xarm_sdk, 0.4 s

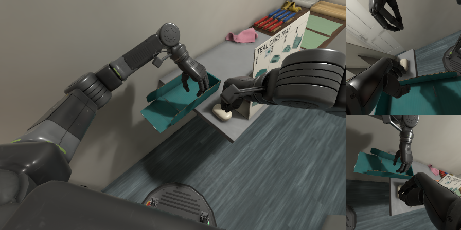R 385 -73 993, -1 0 -100, 91 42 0, 0, tips 14 43 124, 22 52 126, 4 52 125, -13 51 122, -27 53 109. L 510 42 910, 0 -8 -100, 25 96 -8, 33, tips 15 -23 124, 21 -71 125, 4 -71 125, -12 -71 122, -27 -73 109. Base. Head 14 52. Camera 100 18 1335, 54 15 -83, 24 -97 -2
right.set_servo_cartesian([384.7, -73.1, 993.0, -179.8, -0.3, 114.8])
right.set_gripper_position(0)
right.move_thumb(14.0, 43.0, 123.6)
right.move_index(21.9, 51.9, 125.8)
right.move_middle(3.8, 51.5, 125.4)
right.move_ring(-12.8, 50.7, 121.9)
right.move_little(-27.4, 53.3, 109.5)
left.set_servo_cartesian([509.8, 41.9, 910.2, -175.6, 0.9, 165.3])
left.set_gripper_position(293)
left.move_thumb(14.8, -23.0, 124.0)
left.move_index(21.5, -71.2, 125.0)
left.move_middle(3.7, -70.9, 125.1)
left.move_ring(-12.4, -71.5, 122.0)
left.move_little(-27.0, -73.5, 109.2)
base.move(0.0, 0.0, 0.0)
head.move(14.1, 52.1)

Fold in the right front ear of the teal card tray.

right.set_servo_cartesian([423.3, -48.8, 980.1, -182.9, -0.1, 119.3])
right.move_thumb(15.1, 45.8, 123.0)
right.move_index(21.4, 49.0, 124.8)
right.move_middle(3.9, 51.8, 125.1)
right.move_ring(-12.4, 51.3, 121.5)
right.move_little(-27.4, 53.5, 109.5)
left.set_servo_cartesian([498.3, 64.4, 914.3, -171.9, 1.0, 179.7])
left.set_gripper_position(308)
left.move_thumb(14.9, -22.7, 124.0)
left.move_index(21.4, -70.7, 125.0)
left.move_middle(3.7, -71.9, 125.1)
left.move_ring(-12.4, -72.4, 122.0)
left.move_little(-28.0, -74.6, 109.2)
